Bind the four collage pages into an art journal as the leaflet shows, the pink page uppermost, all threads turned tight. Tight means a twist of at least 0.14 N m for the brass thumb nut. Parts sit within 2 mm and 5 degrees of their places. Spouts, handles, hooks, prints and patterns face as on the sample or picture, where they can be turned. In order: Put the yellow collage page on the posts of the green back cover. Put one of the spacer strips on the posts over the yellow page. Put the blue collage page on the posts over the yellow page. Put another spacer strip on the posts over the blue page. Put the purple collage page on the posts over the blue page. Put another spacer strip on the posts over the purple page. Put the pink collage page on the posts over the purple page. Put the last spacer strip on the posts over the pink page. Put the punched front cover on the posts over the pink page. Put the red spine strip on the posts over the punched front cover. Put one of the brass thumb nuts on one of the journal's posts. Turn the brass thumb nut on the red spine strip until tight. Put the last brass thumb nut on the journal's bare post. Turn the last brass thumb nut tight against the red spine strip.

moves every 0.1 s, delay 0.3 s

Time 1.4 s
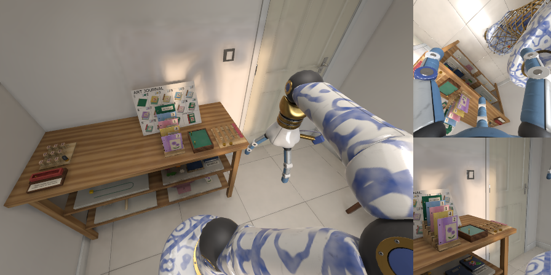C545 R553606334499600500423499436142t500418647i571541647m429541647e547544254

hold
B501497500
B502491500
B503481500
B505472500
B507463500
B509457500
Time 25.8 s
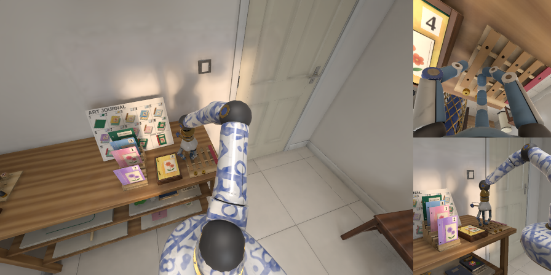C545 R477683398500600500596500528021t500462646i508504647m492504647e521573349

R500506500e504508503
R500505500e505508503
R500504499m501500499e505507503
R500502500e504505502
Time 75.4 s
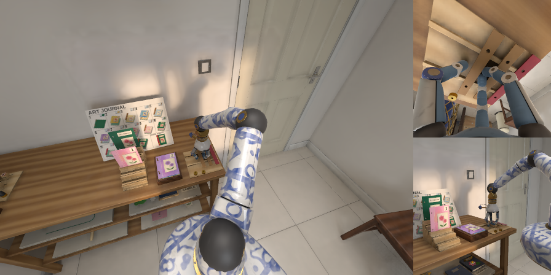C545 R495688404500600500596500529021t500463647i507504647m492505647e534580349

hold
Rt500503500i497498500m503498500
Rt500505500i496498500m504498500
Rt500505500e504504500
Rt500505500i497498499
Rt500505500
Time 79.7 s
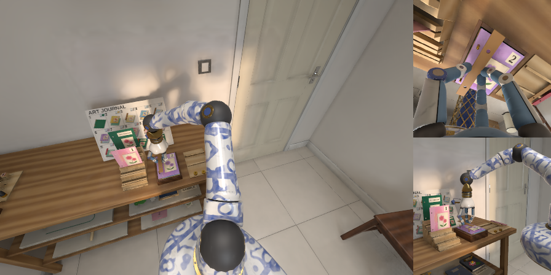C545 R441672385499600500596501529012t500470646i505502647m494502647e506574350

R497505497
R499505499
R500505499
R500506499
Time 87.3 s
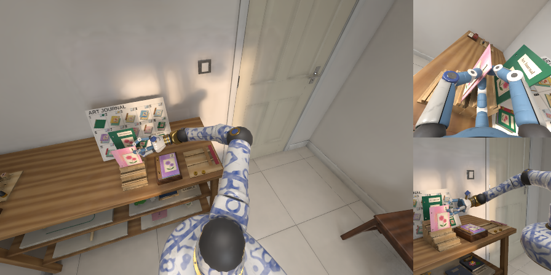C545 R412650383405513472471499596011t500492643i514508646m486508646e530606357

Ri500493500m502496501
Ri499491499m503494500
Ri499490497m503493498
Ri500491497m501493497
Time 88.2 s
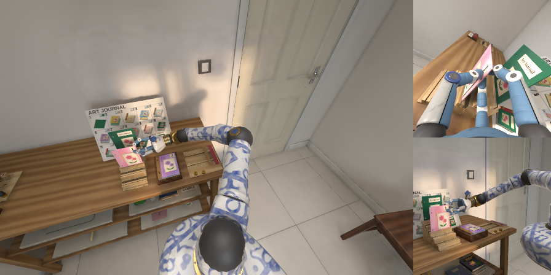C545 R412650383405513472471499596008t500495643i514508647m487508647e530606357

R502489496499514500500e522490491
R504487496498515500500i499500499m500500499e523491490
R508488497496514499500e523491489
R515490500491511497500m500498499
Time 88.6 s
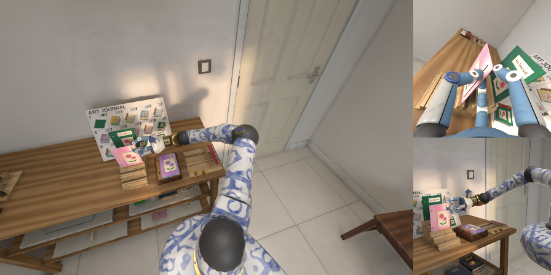C545 R413647382402512485484499599008t500495643i514508647m487508647e534602356

R522491504485507495500i499496498m500494498
R529493507480504493500i499493498m500491498
R533497510477502492500i498490498m501490498
R534502511475501491500
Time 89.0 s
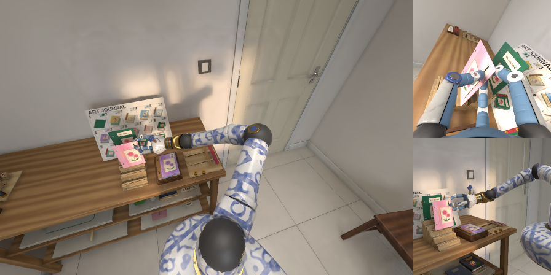C545 R417643382401515501502509600009t500498641i513511647m486511647e543597351

R533506512474500490500
R532509512474501489500e488481496
R532512511474501488500e494492499
R532515511474501488500e497501502
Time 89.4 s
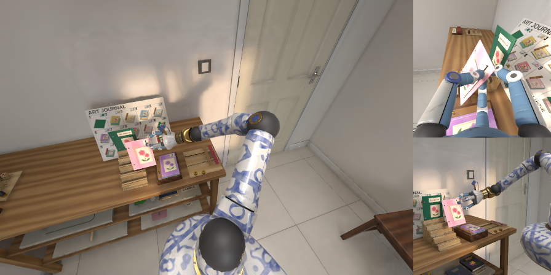C545 R431643386404527498509541591008t500496642i513509647m486509647e542580345

R531517511474501488500e498508505
R530519511475502488500e499514508
R530520510475502488500e500519510
R530523510474501489500e499526512
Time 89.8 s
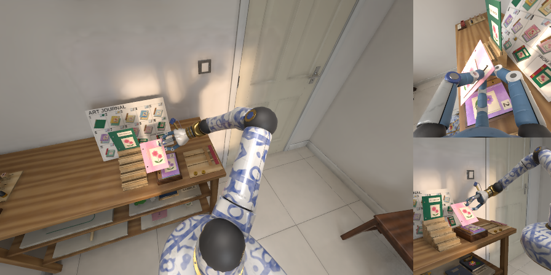C545 R445649391409538487519570569008t500496642i513508647m486509647e539576345

R530526511475501489500e499532513
R527527510477502489500e500534512
R524525508481502491500e500534511
R518520506485501493500e497527508
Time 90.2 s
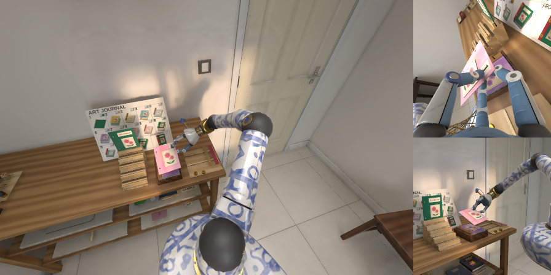C545 R458658394415545473533586539008t500496642i513508647m486509647e539584349

R512514505490501495500
R505506502495500497500
R502502500498500499500
hold
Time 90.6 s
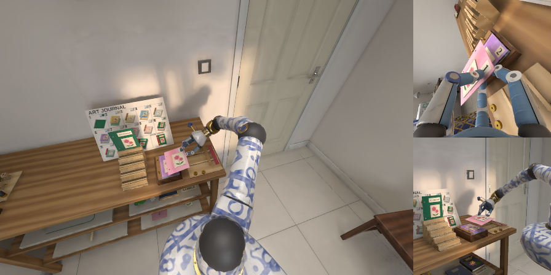C545 R467667397419546462543589515008t500496642i513508647m486509647e539598353

hold
R492500500501500501500
R484501501502501502500
R479502501
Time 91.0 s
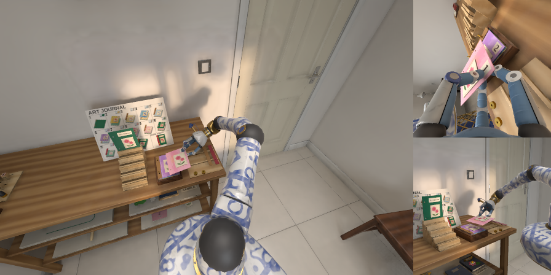C545 R468668398420546461545589513008t500496642i513508647m486509647e538600354

R478502500501501502500
R478502500
R479502501501500501500
R484502501
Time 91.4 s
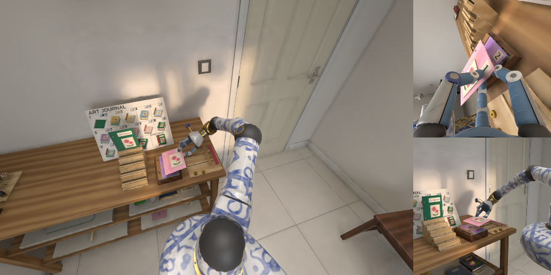C545 R462669398419545463543589514008t500496642i513508647m486509647e536601355

R488503500
R493502500
R496501501
hold
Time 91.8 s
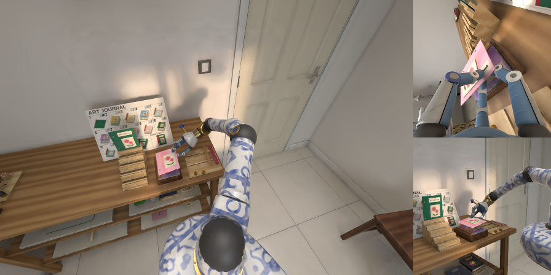C545 R454670398418544463542590515008t500496642i513508647m486509647e532602356

R500500500
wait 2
R500501500
R500502500
R500503499500501501500
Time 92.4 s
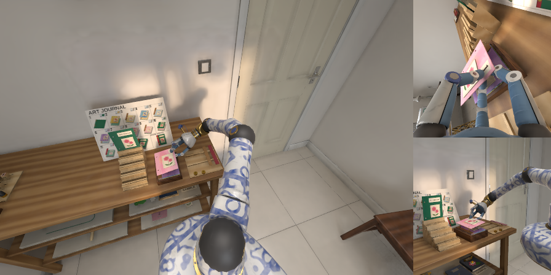C545 R452671398418544463542590515008t500496642i513508647m486509647e531603357

R501504499
R501505500500500500500
R500506500500500499500
R499506500501500498500
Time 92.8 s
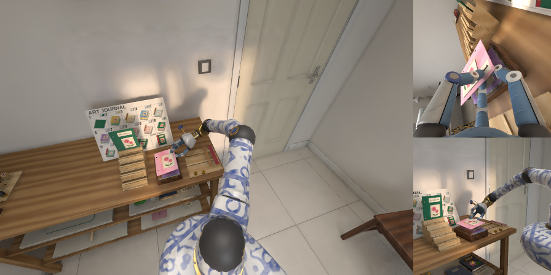C545 R452672398418544464541590514008t500496642i513508647m486509647e532604357

R500506500
R500505500
R500504500500500499500
hold
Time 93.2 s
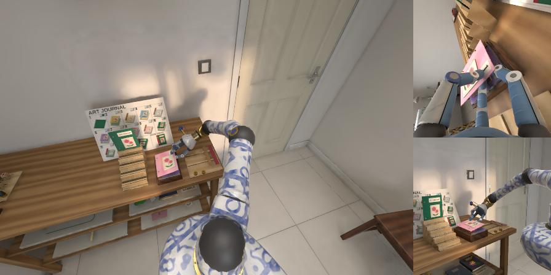C545 R452674398418545464543589515008t500496642i513508647m486509647e531605357

R500500500500500499500
hold
hold
Rt500504498i500499500m500499500
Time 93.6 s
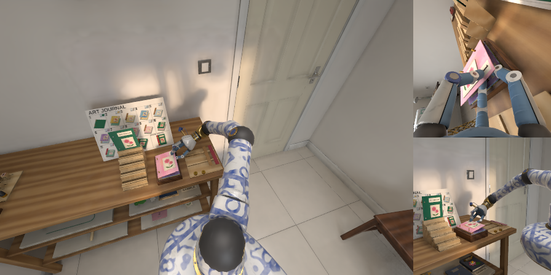C545 R452676398419546464544589515008t500496642i513508647m486509647e531605357

Rt500499500i499500500m500499500
Ri501500500m499500500
Rt500498500i502500500m498500500
Rt500498500i503500500m497500500
hold
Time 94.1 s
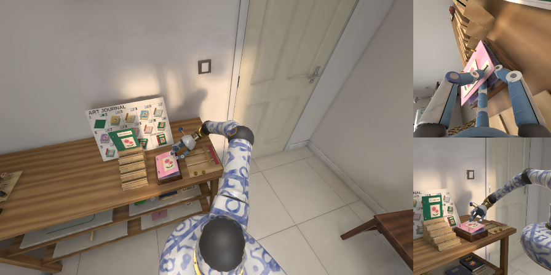C545 R452676398419547464544588515009t500496642i513509648m486510647e531605357

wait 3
R501500500
R503500501
R504500501
R506500502
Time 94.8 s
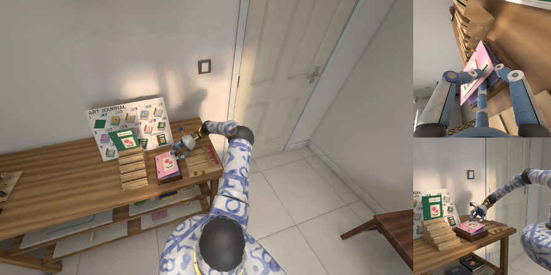C545 R452676398419547464544588515014t500493643i516510648m483510647e531605357

R507500502
R508500502
R509500502
R511499503501500498500
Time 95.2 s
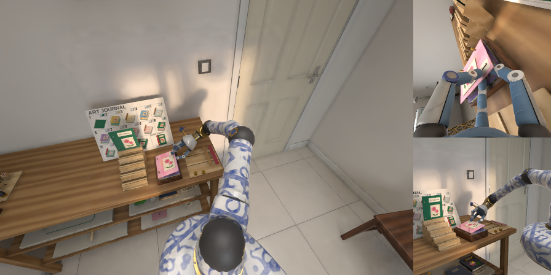C545 R454676399419547464544588515014t500493643i516510648m483510647e531605357

R515498504503501494500m501500500
R522497504505501489500t500498500i499500499m502499499e508479494
R529495504507501483500t500495502i499499499e511472491
R533495505508502478500t500493503i499499499e511466488
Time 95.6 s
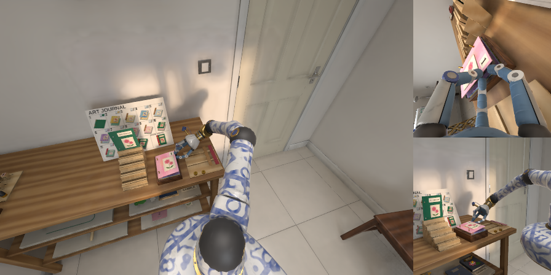C545 R458676400419547464545588516014t500493643i516510648m483510647e533605356

R536496505510502475500t500494503e509464487
R538500505510502474500t500495502e504466487
R538502505510502474500e501470488
R536505505510502474500t500498501e498474489
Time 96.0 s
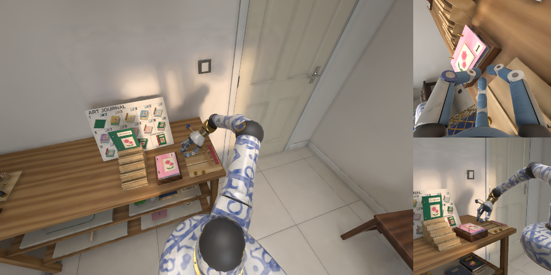C545 R469675402432567471564574522015t500489644i515509647m485509647e537594353

R536507505511502474500e495477491
R535508505510502475500e494481493
R533508504509502477500e493486496
R527507503508501481500e494491498
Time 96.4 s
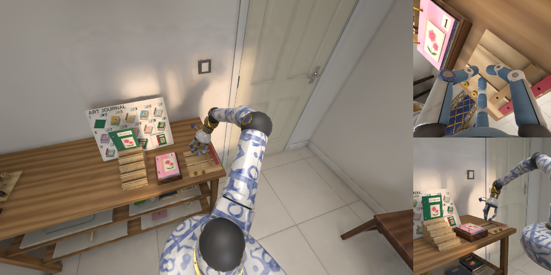C545 R486677404461591484587542528018t500484646i515509647m485509647e538582348

R519505503506501486500i499500500e496495499
R511503501503501491500e498499500
hold
R501501500
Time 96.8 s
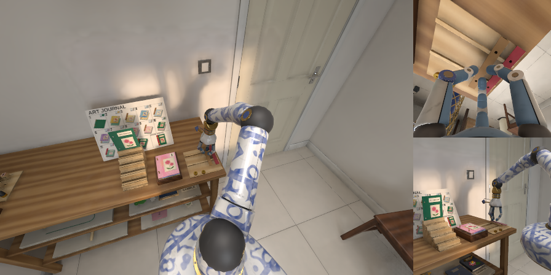C545 R501680406492600497595509529019t500483647i515509647m485509647e536576345

hold
hold
Rt500495498i496497500m504497500
hold
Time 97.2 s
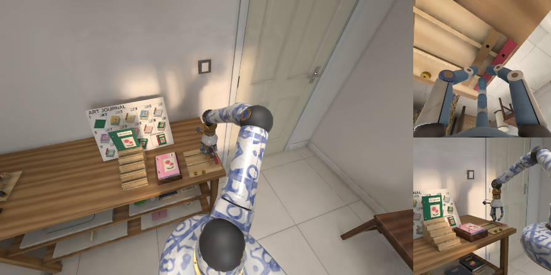C545 R504681406500600500596500528018t500483647i514509646m485509647e536575345

Rt500493499i496497500m504497500
Rt500490501i496498500m504498500
Rt500489502i496498500m504498500
Rt500489501m504498500
Rt500491501
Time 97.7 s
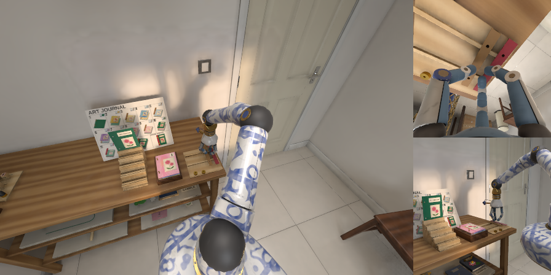C545 R504681406500600500596500528016t500478645i511506647m488507647e536575346

hold
hold
Rt500499500
hold
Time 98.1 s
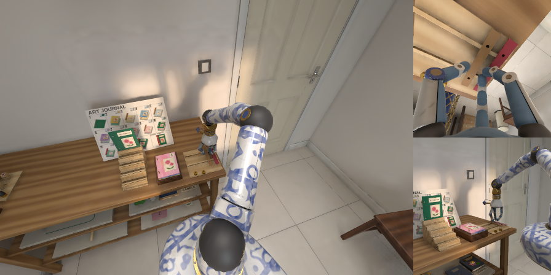C545 R504681406500600500596500528019t500465647i508504647m492504647e536575346

hold
R499504500
R499508499e503507503
R499509500e505509503
R499509500e505509503
R499509500501499499500e504509503
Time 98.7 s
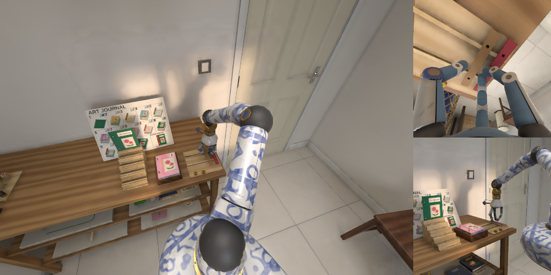C545 R504682406500600500596500528021t500462647i508504647m493504647e536576346

R499508500e505508502
R500506499500500500500e505507501
R500504500e505507501
R500503500
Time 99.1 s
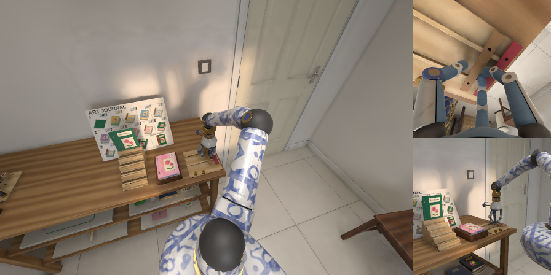C545 R503686406500600500596500528021t500462647i508504647m493504647e538580347

R500502500
hold
hold
Rt500503500i497498500m503498500
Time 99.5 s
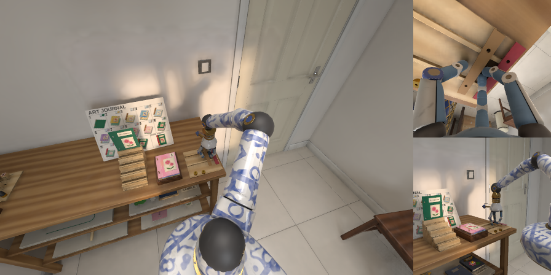C545 R503688406500600500596500528021t500462647i508504647m493504647e539583348

Rt500506500i496498500m504498500
hold
Rt500506500
Rt500506500
Rt500503500
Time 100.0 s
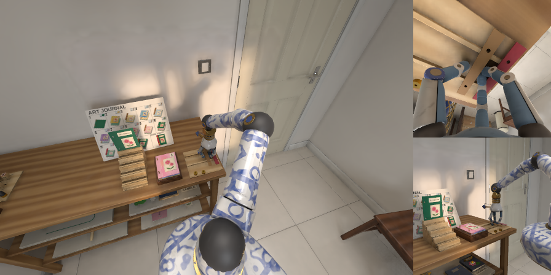C545 R503688406500600500596500529017t500466647i507503648m494503648e539583348

Rt500503499i493496496m507496496
Rt500506497i489494493m511494493
Rt500509496i486492491m514492491
hold
Ri486493492m514493492
hold
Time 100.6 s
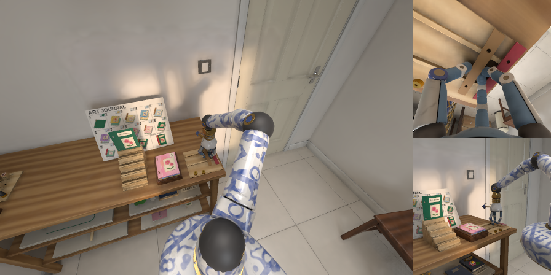C545 R503688406500600500596500529013t500470647i506503648m494503648e539583348

hold
hold
hold
R500499500
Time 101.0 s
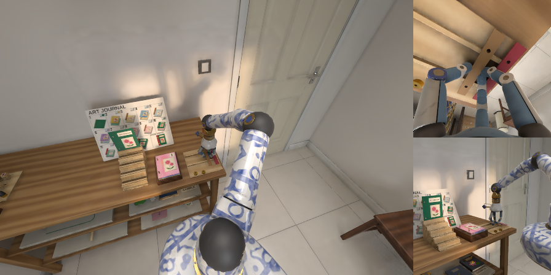C545 R503688406500600500596500529012t500471646i506502647m495502647e539583348

R500498500
R499494500
R497490499
R492486497
R485483494
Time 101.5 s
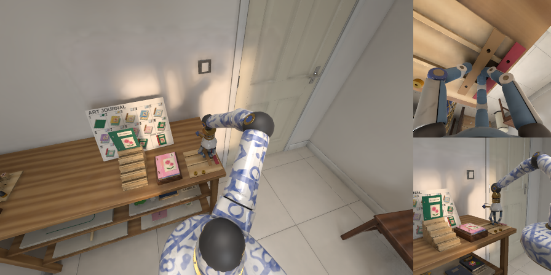C545 R503688406500600500596500529012t500471646i506502647m495502648e539583348

R475481491
R467481488
R461482487
R458484485
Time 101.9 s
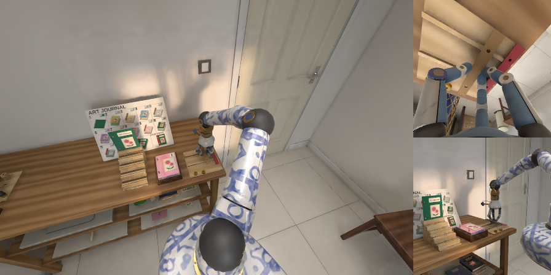C545 R499682405500600500596500528012t500471646i506502647m495502648e538579346

R456488484
R454491484499500501500
R453495484
R454498484
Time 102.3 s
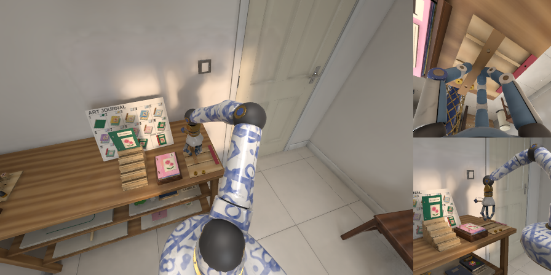C545 R482674399500600500596499528012t500471646i506502647m495502648e531573346

R454499483
R454498484
R457498485
R462499486
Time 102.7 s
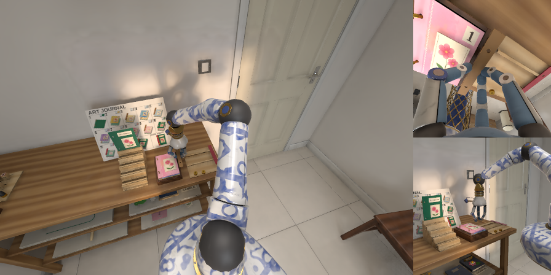C545 R463673392500600500596500529012t500471646i506502647m495502648e520572348

R471499489
R481499493
R491500497500500501500
R497500499
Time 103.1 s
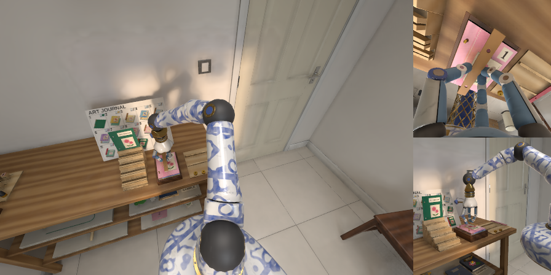C545 R445672386500600499596500529012t500471646i506502647m495502648e508572349

hold
hold
R497500497
R494501494
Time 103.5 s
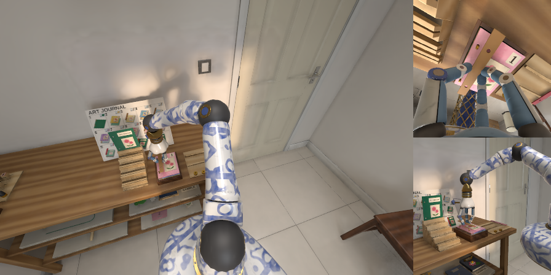C545 R442672385499600499596501529012t500471646i506502647m495502648e505573350

R493503492499499501500
R494504493
R496504495
R497504497
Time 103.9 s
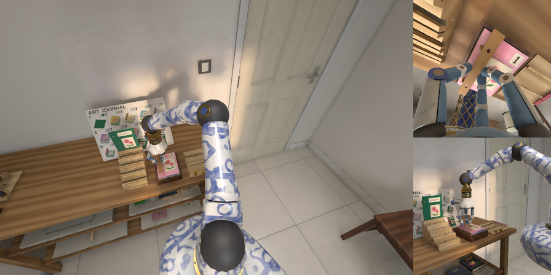C545 R440672384499600499596501529012t500471646i506502647m495502648e504573350

R499505498
R500506500
R500506500
R500505500
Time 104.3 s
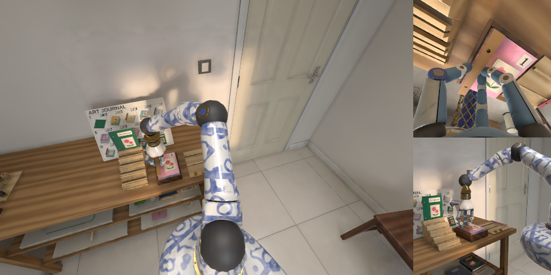C545 R438674382499600499596502529012t500471646i506502647m495502648e503574350

R500504500
R500503500
hold
hold
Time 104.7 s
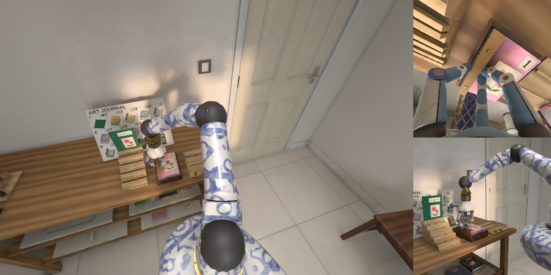C545 R438677382499600498596502529012t500471646i506502647m495502648e503575351

Rt500506498i489495494m510495494
Rt500502499i496498498m504498498
Rt500499500i501500500m499500500
Rt500499500i501501500m499501500
Rt500499500i502501500m498501500
Rt500498500i502501500m498501500
Rt500494500i506504500m494504500
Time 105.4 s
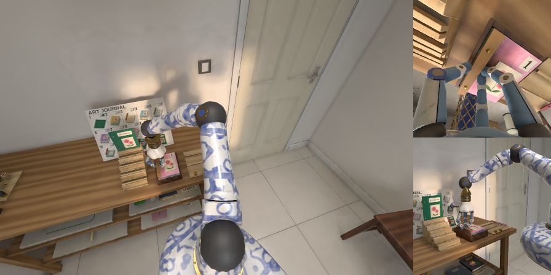C545 R438677382498600499596502529014t500469646i507502648m494502648e502575351

Rt500494500i511507499m489507499
Rt500497500i517511498m483511498
Rt500501500i512508499m488508499
Rt500503500i506504500m494504500
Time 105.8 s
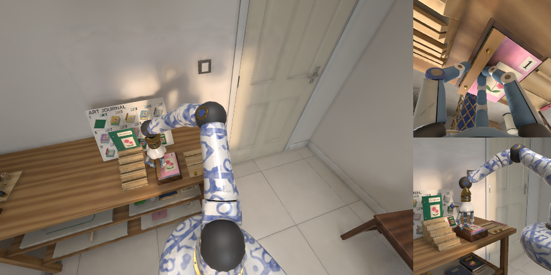C545 R438677382498600498596502529019t500466646i509504647m492504647e502575351

R499500500t500504500
Rt500505500i501501501m499501501
R499500499t500505500i501501501m499501501
R499498499t500505500i500501501m499501501
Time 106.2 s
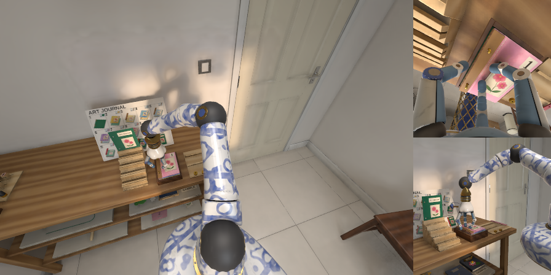C545 R438677382498600498596502529041t500464646i522512646m479512646e502575351

R499494499t500504500i500501501
R499490500501499501500t500504500i499500500
R500486503502497504500t500504500m501500500
R502483506504494507500
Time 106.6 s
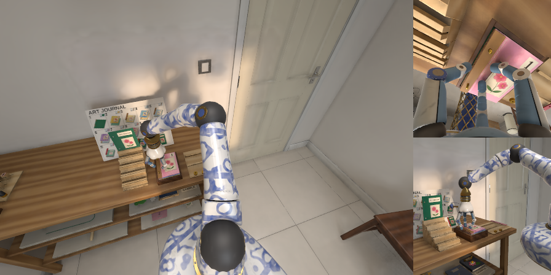C545 R438677381499600499596502529038t500470646i523513647m478513647e502575351

R503482509506489511500t500501500
R504483512508486515500
R505483515509484518500
R505483515510482520500
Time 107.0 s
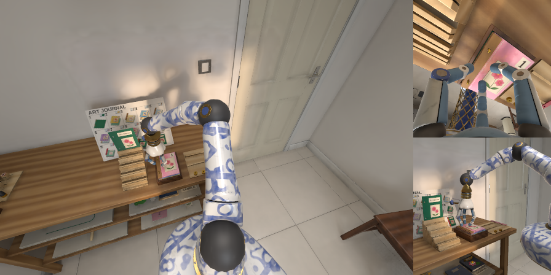C545 R438672383493600502594506534035t500475646i522513647m478513647e506572349

R503483516510482520500
R501483516510482520500
R497482517510482520500
R493481517510482520500
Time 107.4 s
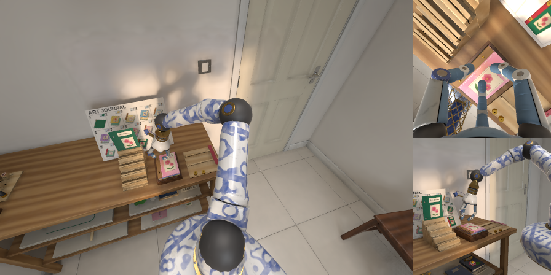C545 R438664388468594510580521556035t500475646i522513647m478513647e523571347

R490480517510482520500
R488480517510482521500e520548507
R487480517510482521500e509542507
R486480516510482520500e500539508
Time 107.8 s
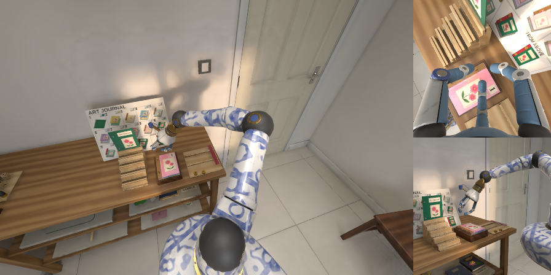C545 R436656395440579511555530578035t500475646i522513647m478513647e540584348

R484482514511481520500e491534510
R483485511511481520500e482519511
R481488507510481521500e474508512
R479490504510481521500e468505512
